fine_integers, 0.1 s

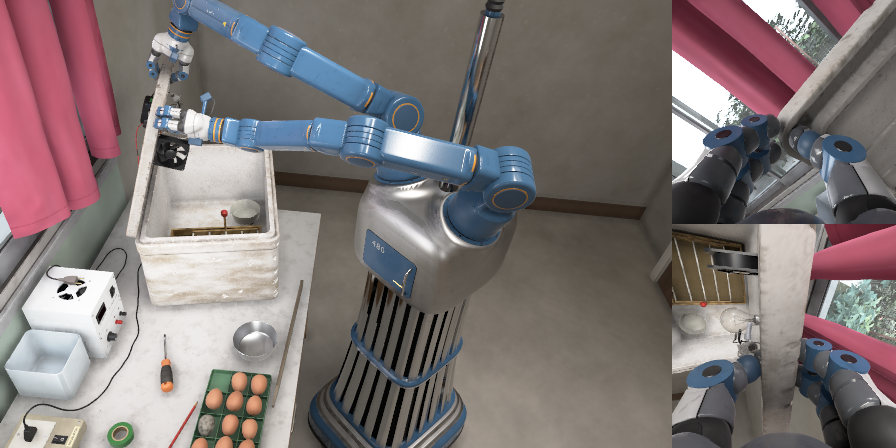R 405 -712 662, 37 -24 -90, 75 -49 44, 19, tips 0 -25 114, 15 17 117, -15 17 117. L 524 -487 659, 70 -71 8, -44 -51 -73, 6, tips 0 16 115, 15 -12 116, -15 -13 116. Camera 1001 629 1357, -53 -54 -65, -75 65 7
40528,-71211,66243,24017,12980,3038,1908,0,-2453,11417,1473,1732,11730,-1546,1700,11722,52442,-48691,65866,-14594,15381,-22862,647,0,1616,11492,1512,-1236,11559,-1525,-1347,11570

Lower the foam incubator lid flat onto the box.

40593,-71239,66215,23968,12967,3062,337,0,-949,10550,1473,331,10830,-1546,200,10822,52407,-48699,65946,-14585,15371,-22871,0,0,1255,11262,1512,-955,11371,-1525,-1147,11570
